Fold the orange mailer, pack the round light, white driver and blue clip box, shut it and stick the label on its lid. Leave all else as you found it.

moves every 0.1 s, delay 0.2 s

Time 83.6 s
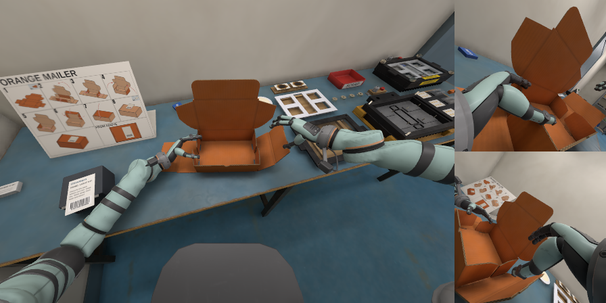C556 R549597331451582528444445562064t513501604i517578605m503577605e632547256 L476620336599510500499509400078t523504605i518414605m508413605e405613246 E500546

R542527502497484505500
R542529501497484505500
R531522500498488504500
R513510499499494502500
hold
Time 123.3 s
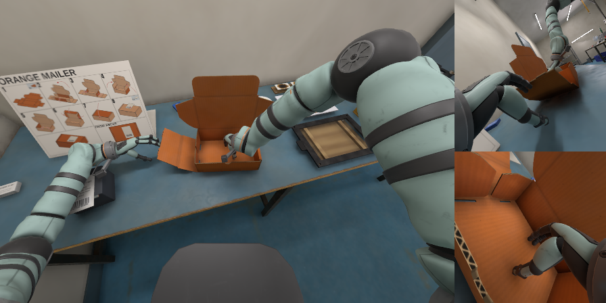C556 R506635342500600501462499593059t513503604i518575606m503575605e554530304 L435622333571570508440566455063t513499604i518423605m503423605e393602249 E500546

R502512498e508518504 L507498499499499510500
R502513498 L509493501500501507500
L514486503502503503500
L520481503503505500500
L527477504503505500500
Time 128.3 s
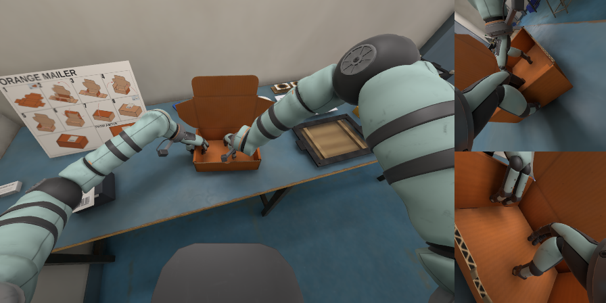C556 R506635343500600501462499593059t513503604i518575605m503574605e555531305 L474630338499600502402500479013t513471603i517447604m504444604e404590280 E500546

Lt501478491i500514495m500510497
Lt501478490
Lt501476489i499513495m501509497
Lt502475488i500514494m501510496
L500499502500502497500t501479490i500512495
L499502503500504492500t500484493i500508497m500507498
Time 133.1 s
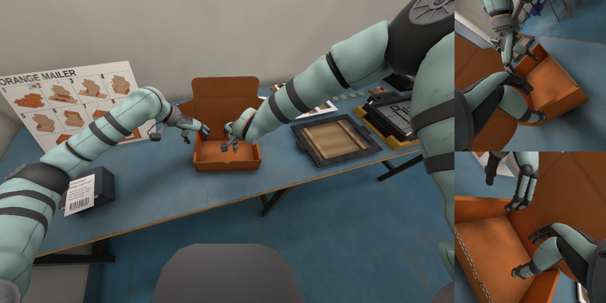C556 R507613337500600501462499593065t512500605i518578606m503578605e563513299 L476612339502600503402503479049t512492605i518430605m504430605e401580284 E500546

hold
hold
hold
hold
R500499499
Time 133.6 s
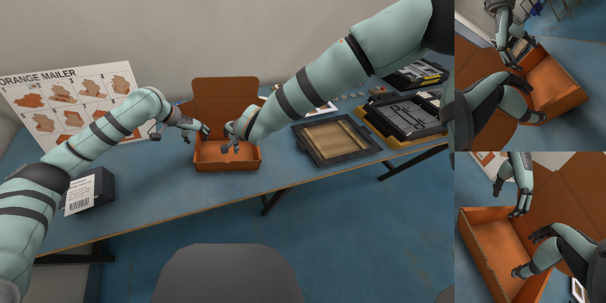C556 R507609333500600501462499593065t512500605i518578606m503578605e564509297 L476612339503600502402503479050t512492605i518430605m504430605e401581283 E500546

L501499497
hold
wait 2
Rt500499500i500503499m500501500
Rt500491499i500511497m500506499
Rt499481495i500522492m500517495
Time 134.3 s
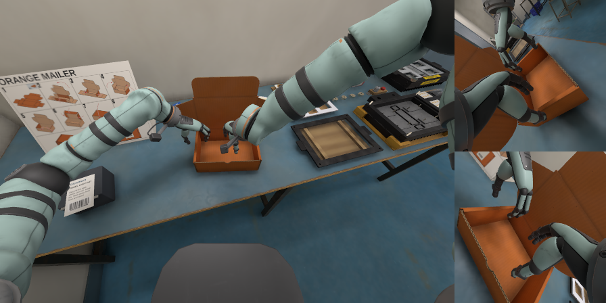C556 R507609333500600501462499593066t512500605i518578605m503578605e563509297 L476612338503600502402503479050t512492605i518430605m504430605e401581283 E500546

Rt500474488i499524488m500524491
Rt498477486i499522487m501523489
Rt500485489i500513491
Rt501494493m500510493
Rt502498497
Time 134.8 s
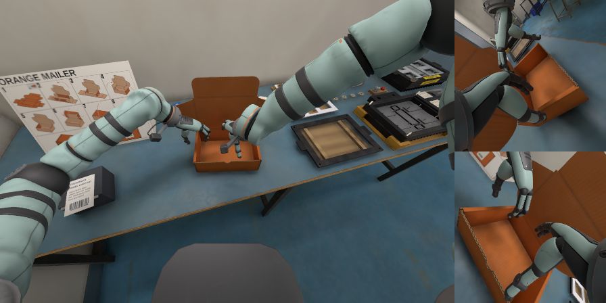C556 R507609333500600501462499593081t511471592i518608592m504605595e563509297 L476612338503600502402503479050t512492605i518430605m504430605e401581283 E500546

Rt500499498
R511497492t500500499m500501499 L496495492
R529493479e528493494 L487489481
R541490469e539490489 L480486473
R545489466e549495486 L479486470
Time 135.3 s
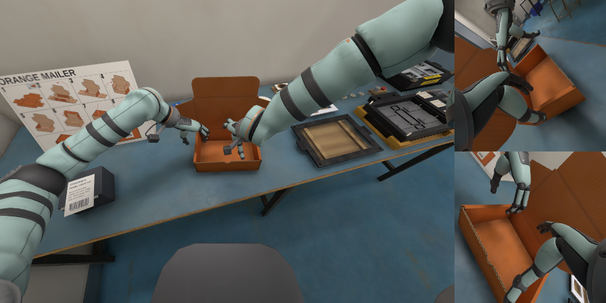C556 R513608329500600501462499593081t512469589i518610590m503611591e570508295 L473610334503600503402503479050t512492605i518430605m504430605e398579280 E500546

R535491474e544503488 L479488470
R517496488 L478489470
L482492477
L491496489
hold
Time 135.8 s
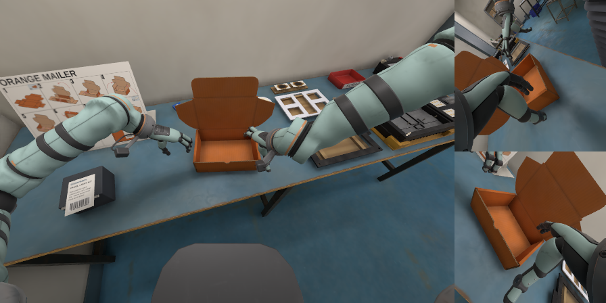C556 R526605319500600501462499593081t513469588i518610590m503610591e586507291 L461605320503600503402503479050t512492605i518430605m504430605e383574269 E500546

hold
hold
hold
hold
L500498499
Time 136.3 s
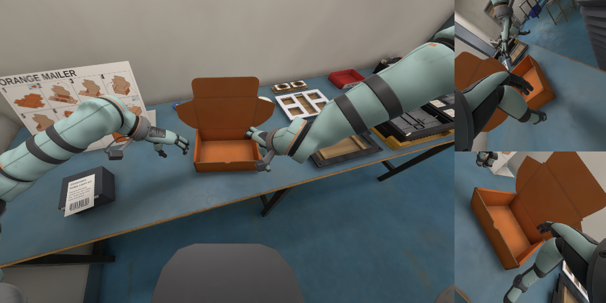C556 R526605319500600501462499593081t513469588i518610590m503610591e586507291 L461605320503600502402503479050t512492605i518430605m504430605e383573268 E500546

hold
L500498499
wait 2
B500500501
B501498508
B503495521
B504492536
B506489549
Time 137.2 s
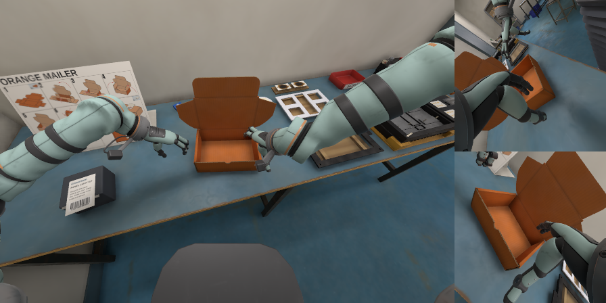C556 R526605319500600501462499593081t513469588i518610590m503610591e586507293 L461604320503600503402503479050t512492605i518430605m504430605e383573267 E500546

B508486560
B509484567
B509484570
B509484569
B508485565
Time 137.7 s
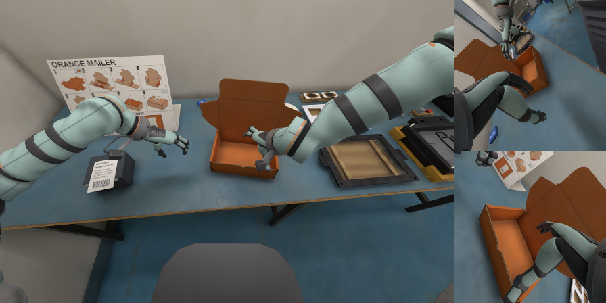C556 R526605319500600501462499593081t513469588i518610590m503610591e585507294 L461604320503600502402503479050t512492605i518430605m504430605e382573265 E500546

B507487558
B506489548
B504492535
B502496520
hold
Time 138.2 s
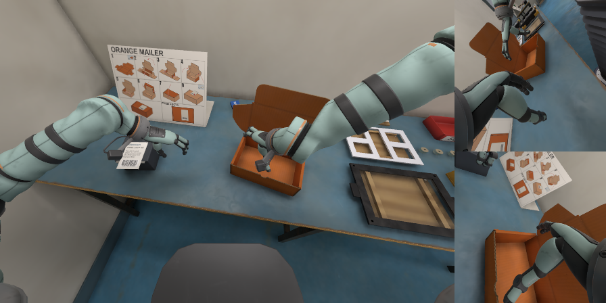C556 R526605319500600501462499593081t513469588i518610590m503610591e585507292 L461604319503600502402503479050t512492605i518430605m504430605e383573267 E500546

hold
hold
hold
R500477506502501500500e505488491
R500455512503501500500e509476480
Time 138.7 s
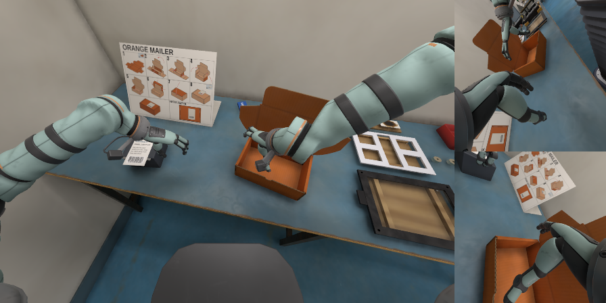C556 R526605319500600501462499593081t513469588i518610590m503610591e586507291 L461604320503600502402503479050t512492605i518430605m504430605e383573268 E500546

R499448512504501500500e507471476
R499449512504502500500e508478478
R499449513504502500500e508481479
R499449514504501500500e509486481
R500449514504501500500e507488482
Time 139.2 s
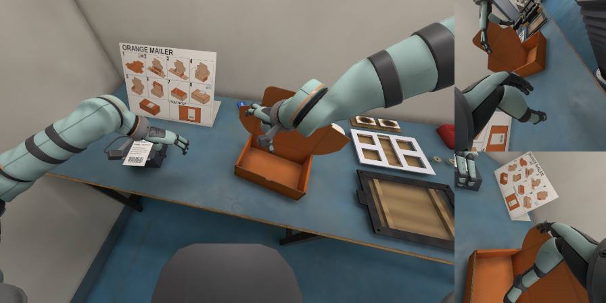C556 R526581326500600507465494593081t513469588i518610590m503610591e591494279 L461604320503600502402503479050t512492605i518430605m504430605e383573268 E500546

R503453514504502500500e505489484
R512463516501504500500e511499491
R524476518496506501500e516507496
R537489521493508501500e517511498
R545498523491510501500
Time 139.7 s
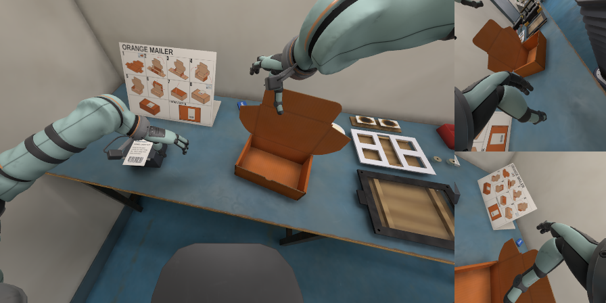C556 R529558335500599511470490595081t513469588i518610590m503611591e597491271 L461604320503600503402503479050t512492605i518430605m504430605e383573268 E500546

R548502523490511501500
R548502523490511501500
R547502523490510501500
R547503523491510501500
R546506521492510500500
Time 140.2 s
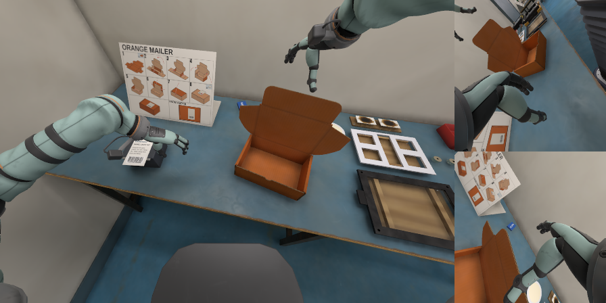C556 R553557347497600492488508599081t513469588i518610590m503611591e605499272 L461604319503600502402503479050t512492605i518430605m504430605e383573268 E500546

R543512518493509500500
R538522514498507499500e503513508
R534532510503505498500e507513504
R532537507505504498500e510516503
R531539506505503498500e512522504
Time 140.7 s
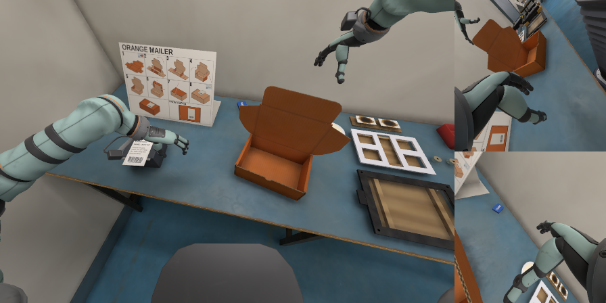C556 R577566357495598482504519598081t513469588i518610590m503611591e608506275 L461604319503600502402503479050t512492605i518430605m504430605e383573268 E500546

R531540506505503498500e512526505
R531540507505504499500
R531540507505504499500
R530539506505504498500
R530539506504504498500
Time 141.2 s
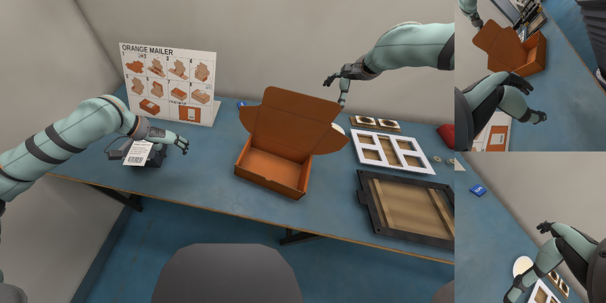C556 R594589362496599490511510599081t513469588i518610590m503611591e614518276 L461604319503600502402503479050t512492605i518430605m504430605e383573268 E500546

R530539506504503498500
R530539506505503499500
R531540507505504499500e496526512
R531540507505504498500
R528536506505503498500
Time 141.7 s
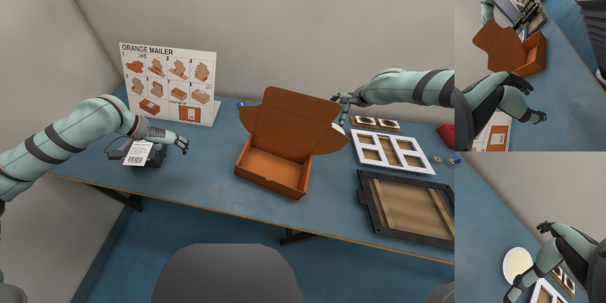C556 R611612366498600498518502598081t513469588i518610590m503611591e615531281 L461604319503600502402503479050t512492605i518430605m504430605e383573268 E500546

R517521503503502499500
hold
R499498500
hold
hold
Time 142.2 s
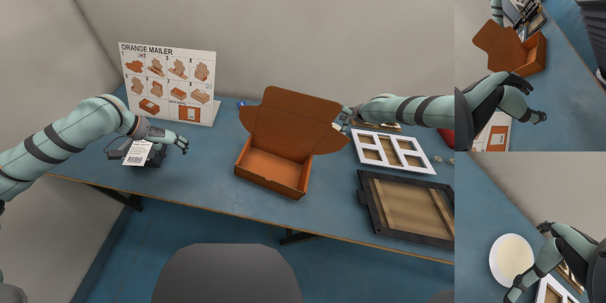C556 R621625368500600503521497598081t513469588i518610590m503611591e614540283 L461604319502600502402503479050t512492605i518430605m504430605e383573268 E500546

hold
hold
hold
R497497498
hold
hold
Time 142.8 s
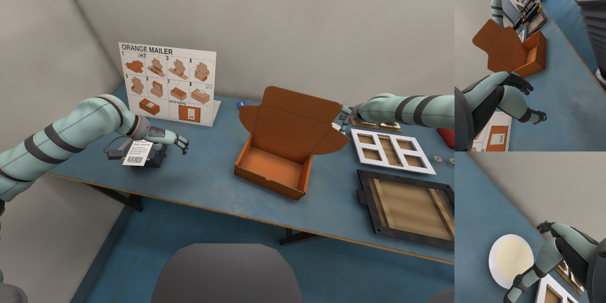C556 R621625369500600503521497598081t513469588i518610590m503611591e614540283 L461604319503600502402503479050t512492605i518430605m504430605e383573268 E500546

hold
R498518500e496519505
R497536500501500500500e492532509
R499532500
R499519499
